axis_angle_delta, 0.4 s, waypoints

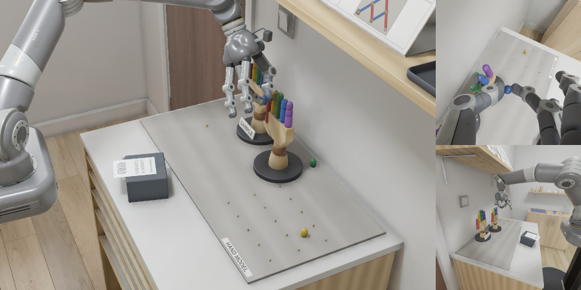R 717 -17 278, 21 -53 -82, -89 -44 6, 9, tips 0 -18 175, 30 95 176, 0 14 178, -30 95 176. Base. Camera 100 -1262 1127, 30 75 -59, 93 -37 0

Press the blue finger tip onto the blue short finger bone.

position: 6.0 0.7 0.8; rotation: 0.00 -0.01 -1.00 5.0; gripper: 0.0; thumb: 0.0 2.5 -1.3; index: 0.0 0.0 0.0; middle: 0.0 -4.0 -2.4; ring: 0.0 0.0 0.0
base: 0.0 0.0 0.0
